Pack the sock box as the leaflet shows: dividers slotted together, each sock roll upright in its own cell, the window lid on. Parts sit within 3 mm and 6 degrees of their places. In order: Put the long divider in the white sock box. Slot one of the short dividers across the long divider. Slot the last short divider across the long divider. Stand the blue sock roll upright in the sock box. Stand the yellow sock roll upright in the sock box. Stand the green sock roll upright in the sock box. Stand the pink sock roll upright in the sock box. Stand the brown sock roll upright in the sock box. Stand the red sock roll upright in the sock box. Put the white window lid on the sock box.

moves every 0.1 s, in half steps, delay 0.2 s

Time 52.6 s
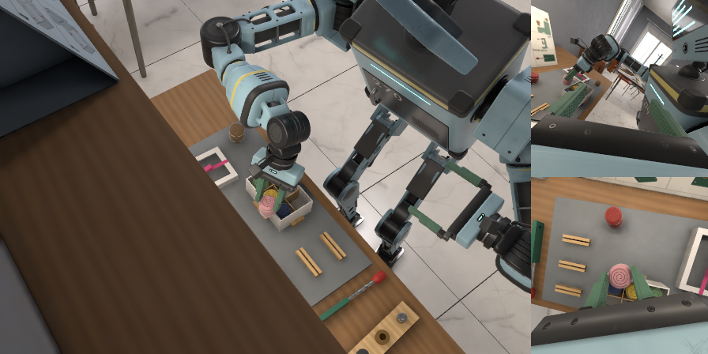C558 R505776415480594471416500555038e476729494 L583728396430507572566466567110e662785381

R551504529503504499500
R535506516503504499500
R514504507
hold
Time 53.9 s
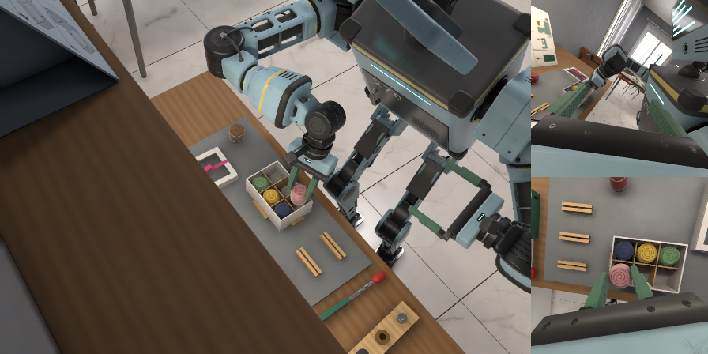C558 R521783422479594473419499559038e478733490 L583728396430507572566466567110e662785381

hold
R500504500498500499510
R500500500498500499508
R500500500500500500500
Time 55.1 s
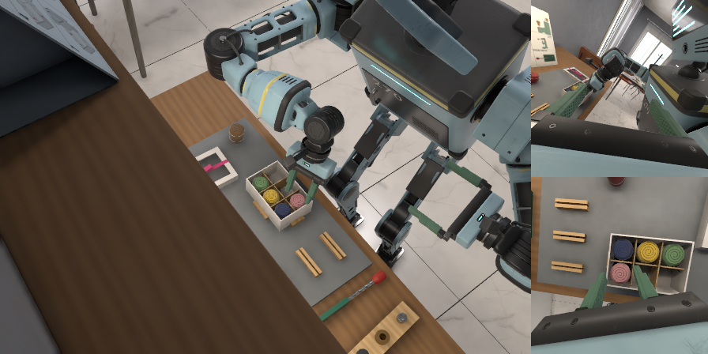C558 R519783425478594473421499561058e477733493 L583728396430507572566466567110e662785381

R442492586501514498500e467490599
R440500593503514499500e472492609
R439500589503514499500e479496614
R439500589503514499500e489498617
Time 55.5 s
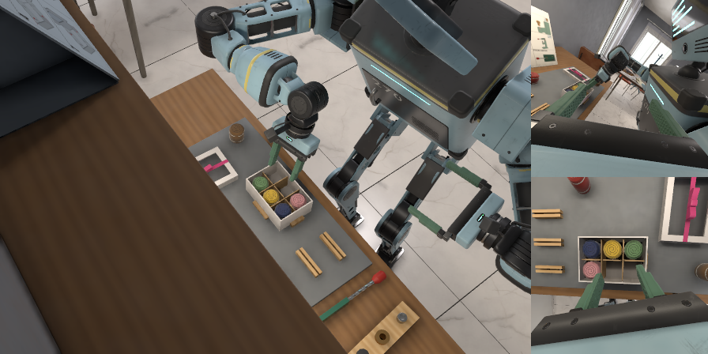C558 R508779442477594476428500569057e470730513 L583728396430507572566466567110e662785381

R440502591503514499500e497496622
R438500591503514499500e508494623
R440502587503514499500e518496619
R444504582503512499500e527496611
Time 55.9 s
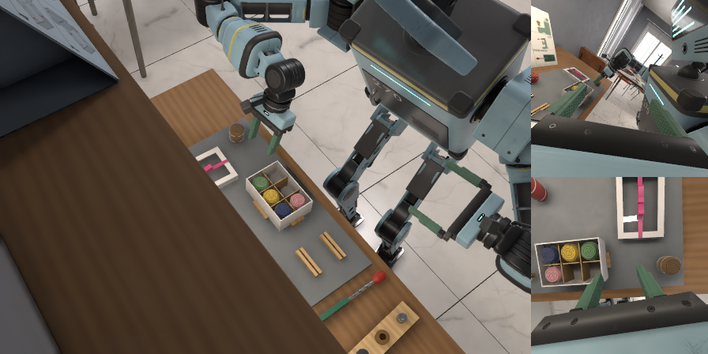C558 R495779462476595479435500576057e470730539 L583728396430507572566466567110e661785381

R451510574503510499500
R464512555503508499500
R480512533503506499500
R491506514
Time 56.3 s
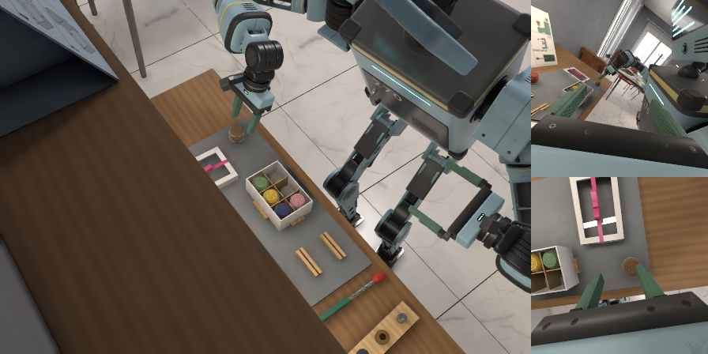C558 R485781478476595482442500581057e475729560 L583728397430507572566466567110e662785381

R497502503
hold
hold
R496510499
R492522497497500501500
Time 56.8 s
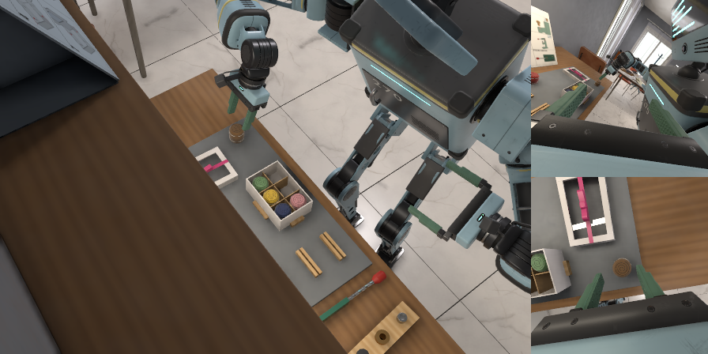C558 R483782480476596483443500582057e476730562 L583728396430507572566466567110e662785381

R490536499
R492544499
R496540499
R499526497
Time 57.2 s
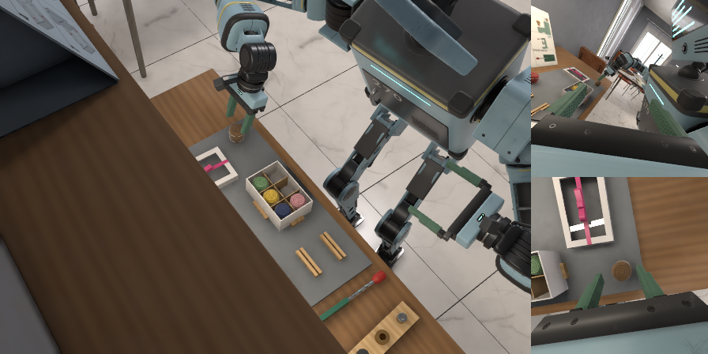C558 R482788479475595483443500582057e477732563 L583728396430507572566466567110e662785381

R500512500
hold
hold
R500500500500500500460
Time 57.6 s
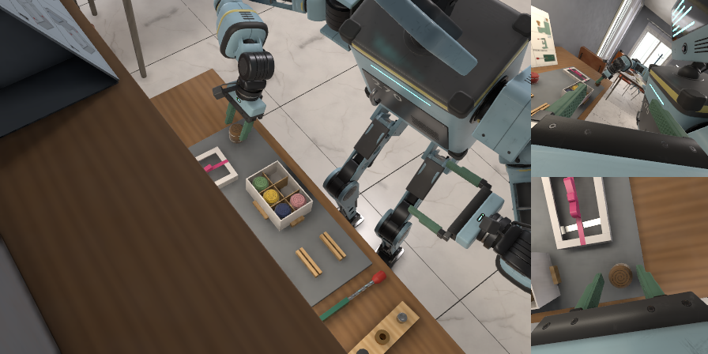C558 R481793479475595482443500582057e477733563 L583728396430507572566466567110e662785381

R500500500500500500460
R500500500500500500460
R500500500500500500490
R500500500500500500490
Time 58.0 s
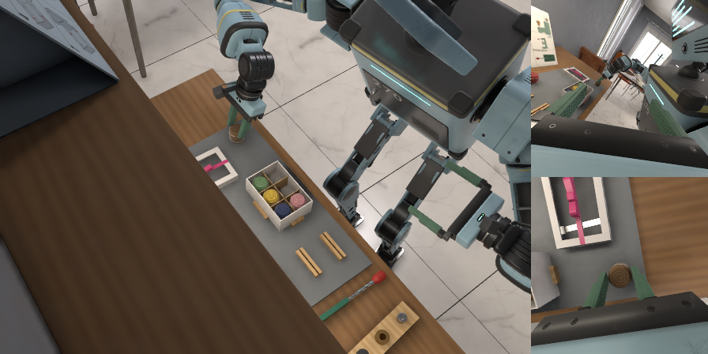C558 R481792479475595482443500582039e477733563 L583728396430507572566466567110e662785381

R500500500500500500490
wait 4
R500488500
R501474498
R505450493500494500500
R512436483500488500500
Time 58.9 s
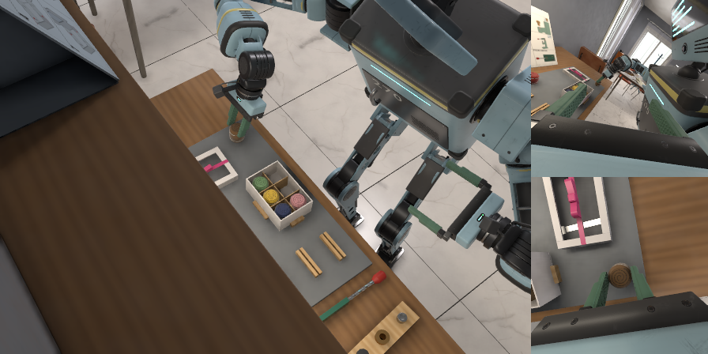C558 R481790479475595482443500582039e477732563 L583728396430507572566466567110e662785381

R527438461500484500500e481476457
R543452439502484501500
R552472423502484501500
R558492419501486498500
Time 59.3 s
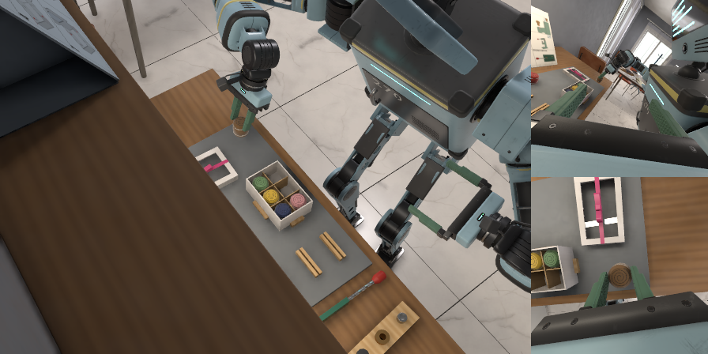C558 R487777471477595480434500575039e473728553 L583728397430507572566466567110e662784381

R559498417498486499500e482498388
R559500417498486499500
R559500417500486500500
R559500417500486500500
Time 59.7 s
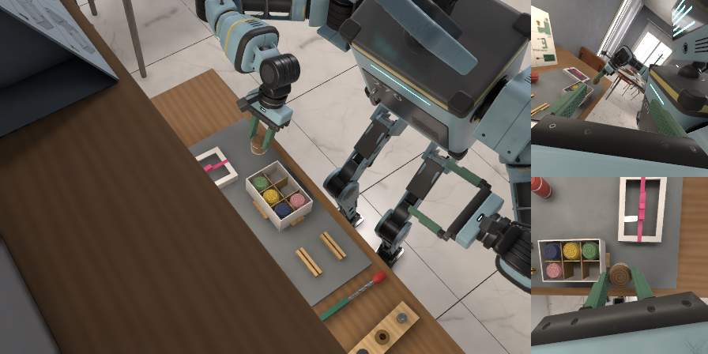C558 R499776453479595478427500568039e469728529 L583728396431507572566466567110e661785381

R554502424498488499500
R548502434498488499500e515498422
R536504453
R520504473500496500500
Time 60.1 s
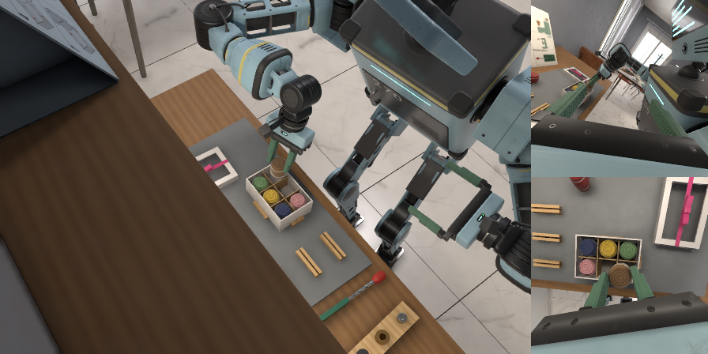C558 R511776436482595476420500561039e471729507 L583728396430507572566466567110e662785381

R508504488
R503502497
hold
hold
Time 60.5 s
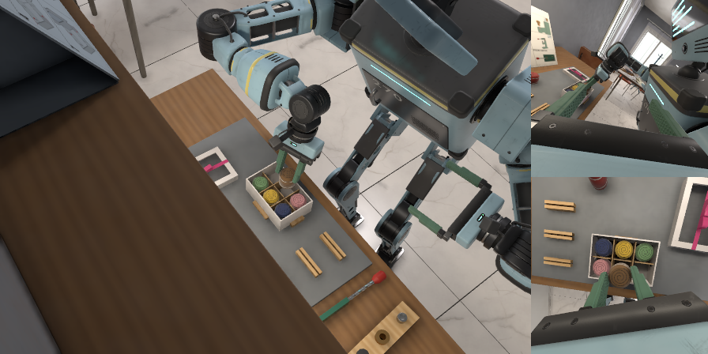C558 R514777432482595476419500559039e473729502 L583728396430507572566466567110e662785381

R500510500
R500524500
R498542499
R500550500
R500542500498498499500
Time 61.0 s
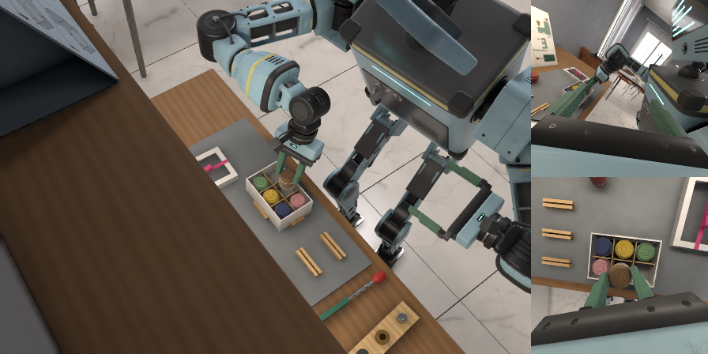C558 R514781432482595476419500559039e473732502 L583728396430507572566466567110e662785381

R500528500
R500514500500500500500
R500504500500500500510
R500500500500500500508
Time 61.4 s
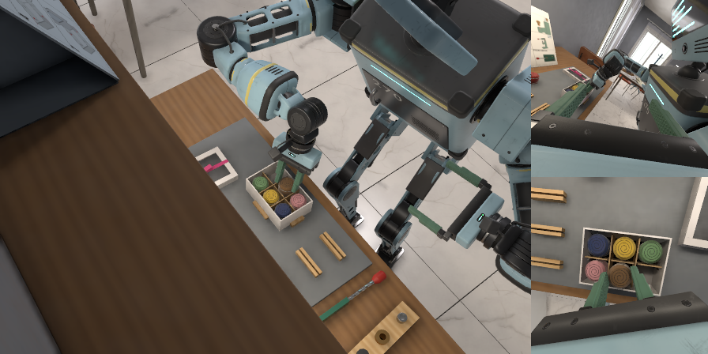C558 R514789432482595475419500558039e473736503 L583728396430507572566466567110e662785381

hold
hold
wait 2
R500486500
R498472495500498500511
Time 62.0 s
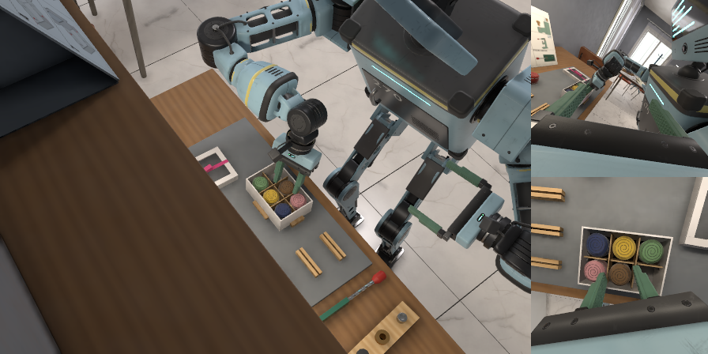C558 R514789432482595475419500559047e473736503 L583728396430507572566466567110e662785381

R485458476499496502500
R472452454497494501500e503466486
R456468432497492501500e505474480
R445488415497490501500
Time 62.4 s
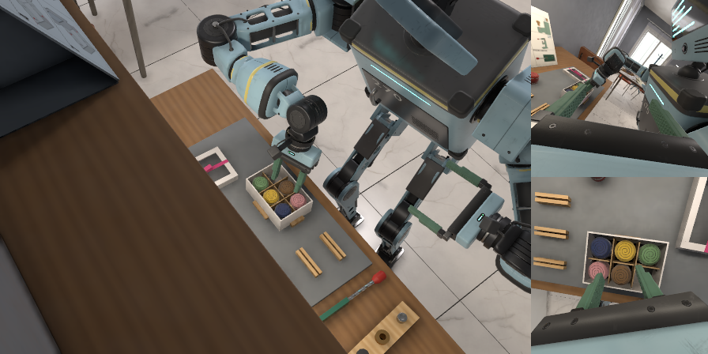C558 R511782429482595474418500557058e473731501 L583728396430507572566466567110e662785381

R441500407497490501500
R441500407497492501500
R439502407497492501500
R441502409497492501500
